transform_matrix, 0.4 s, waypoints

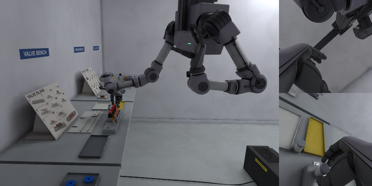R 425 -437 75, 0 0 -100, -66 -75 0, 30, tips 15 24 124, 23 71 125, 5 68 125, -12 42 58, -27 39 53. L 244 277 573, 76 -17 62, 61 -13 -78, 96, tips 15 12 123, 26 -105 124, 5 -106 125, -16 -106 122, -40 -102 103. Base. Camera 659 1066 545, -27 -93 -24, -96 27 1
right matrix: 0.749 -0.662 -0.005 0.425 -0.662 -0.749 0.004 -0.437 -0.006 0.001 -1.000 0.075; gripper: 0.030; thumb: 0.015 0.024 0.124; index: 0.023 0.071 0.125; middle: 0.005 0.068 0.125; ring: -0.012 0.042 0.058; little: -0.027 0.039 0.053
left matrix: -0.220 0.608 0.763 0.244 -0.976 -0.134 -0.174 0.277 -0.004 -0.783 0.623 0.573; gripper: 0.096; thumb: 0.015 0.012 0.123; index: 0.026 -0.105 0.124; middle: 0.005 -0.106 0.125; ring: -0.016 -0.106 0.122; little: -0.040 -0.102 0.103
base: 0.000 0.000 0.000

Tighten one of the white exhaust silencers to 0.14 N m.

right matrix: 0.991 0.132 -0.004 0.425 0.132 -0.991 -0.006 -0.437 -0.005 0.006 -1.000 0.074; gripper: 0.034; thumb: 0.015 0.022 0.125; index: 0.023 0.072 0.125; middle: 0.005 0.071 0.126; ring: -0.012 0.041 0.065; little: -0.027 0.038 0.059
left matrix: -0.220 0.607 0.763 0.244 -0.976 -0.134 -0.174 0.277 -0.003 -0.783 0.622 0.573
